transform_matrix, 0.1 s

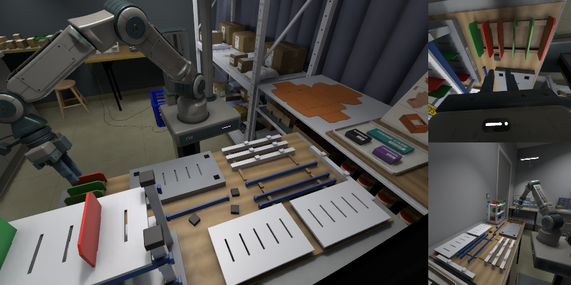R 363 -474 995, 27 24 -93, -96 11 -26, 24. Base. Camera 881 -272 1420, -70 33 -63, 44 90 -1
matrix: -0.038 -0.961 0.275 0.363 -0.965 0.107 0.239 -0.474 -0.259 -0.256 -0.931 0.995; gripper: 0.024
base: 0.000 0.000 0.000

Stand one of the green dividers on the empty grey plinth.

matrix: -0.053 -0.971 0.234 0.355 -0.973 0.103 0.206 -0.476 -0.224 -0.217 -0.950 0.985
